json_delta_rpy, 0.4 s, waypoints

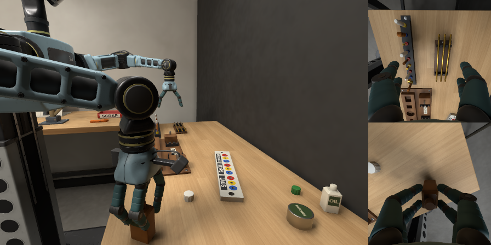R 397 -444 58, 0 0 -100, -47 -88 0, 26, tips 19 -20 131, 19 22 132, -19 22 131, -19 -22 131. L 522 303 152, 0 0 -100, 100 1 0, 112, tips 19 66 131, 19 -66 131, -19 -66 131, -19 66 131. Base. Camera 429 -747 309, 16 96 -25, 99 -17 -1

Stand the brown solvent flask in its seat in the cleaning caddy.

{"right": {"position": {"x": 0.1, "y": -0.4, "z": 8.4}, "grip": 0.07, "thumb": {"thumb_x": 0.0, "thumb_y": 13.2, "thumb_z": -5.1}, "index": {"index_x": 0.0, "index_y": -21.3, "index_z": -8.1}, "middle": {"middle_x": 0.0, "middle_y": -19.7, "middle_z": -7.9}, "ring": {"ring_x": 0.0, "ring_y": 20.2, "ring_z": -8.1}}, "left": {"position": {"x": 0.0, "y": -0.2, "z": 0.1}}}
